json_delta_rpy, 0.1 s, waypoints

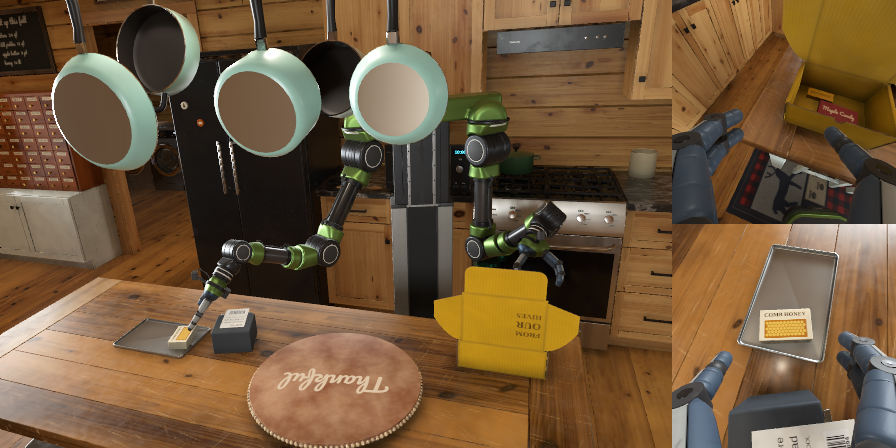R 510 -746 1024, 1 -61 -80, -100 -4 2, 116, tips 0 -67 146, 12 66 146, -12 66 147. L 463 308 1090, 79 1 -62, 0 -100 -1, 89, tips 0 54 145, 12 -52 146, -12 -53 147. Base. Camera 1869 -138 1818, -93 -10 -35, -8 99 -7

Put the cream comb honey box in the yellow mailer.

{"right": {"position": {"x": -8.5, "y": -35.7, "z": -0.7}, "rotation": {"roll": -0.7, "pitch": -0.7, "yaw": -2.6}, "grip": 0.93, "thumb": {"thumb_x": 0.0, "thumb_y": -0.1, "thumb_z": -0.1}, "index": {"index_x": 0.0, "index_y": -0.3, "index_z": 1.0}, "middle": {"middle_x": 0.0, "middle_y": 0.1, "middle_z": -0.1}}, "left": {"position": {"x": 0.0, "y": 0.2, "z": 0.0}, "rotation": {"roll": -0.1, "pitch": 0.0, "yaw": 0.0}, "grip": 0.70, "thumb": {"thumb_x": 0.0, "thumb_y": -0.2, "thumb_z": -0.2}, "index": {"index_x": 0.0, "index_y": -0.3, "index_z": -0.2}, "middle": {"middle_x": 0.0, "middle_y": 0.5, "middle_z": 0.1}}, "base": {"forward": 0.0, "left": -0.3, "turn_left": 0.0}}
